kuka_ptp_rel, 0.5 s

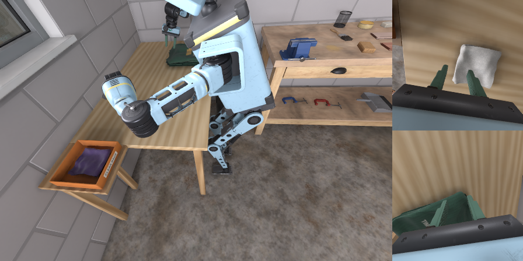R joints 142 76 -110 134 -93 82 -33, 408 -327 991, 25 1 -97, 97 1 25, 44. L joints 105 48 -85 102 -97 84 54, 514 230 885, 3 -8 -100, 0 -100 8, 46. Torso joints 415. Base. Camera 49 820 1481, 14 -62 -77, -99 -12 -8

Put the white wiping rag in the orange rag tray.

R: PTP_REL {A1 0.07, A2 -0.01, A3 0.05, A4 0.01, A5 0.06, A6 0.05, A7 0.01}
R: GRIP(45.0)
L: PTP_REL {A1 -4.12, A2 -1.35, A3 -3.23, A4 1.01, A5 -3.93, A6 -6.19, A7 2.48}
